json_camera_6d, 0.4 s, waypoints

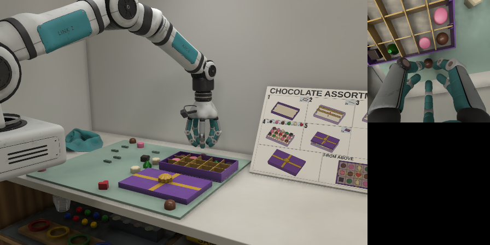R 69 70 1227, 1 98 21, 12 -21 97, 38, tips 0 -27 147, 26 -8 147, 16 22 147, -16 22 147, -26 -8 146. Base. Camera 401, -1 -98 -21
{"arm": {"position": [0.069, 0.070, 1.227], "rotation": [-0.993, -0.016, 0.118, 0.119, -0.211, 0.970], "gripper": 0.038, "thumb": [0.000, -0.027, 0.147], "index": [0.026, -0.008, 0.147], "middle": [0.016, 0.022, 0.147], "ring": [-0.016, 0.022, 0.147], "little": [-0.026, -0.008, 0.146]}, "base": [0.000, 0.000, 0.000]}

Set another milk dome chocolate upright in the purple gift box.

{"arm": {"position": [0.069, 0.076, 1.228], "rotation": [-1.000, 0.006, 0.022, 0.020, -0.216, 0.976], "gripper": 0.038, "thumb": [0.000, -0.026, 0.147], "index": [0.026, -0.009, 0.147], "middle": [0.016, 0.022, 0.147], "ring": [-0.016, 0.021, 0.147], "little": [-0.026, -0.008, 0.146]}, "base": [0.000, 0.000, 0.000]}
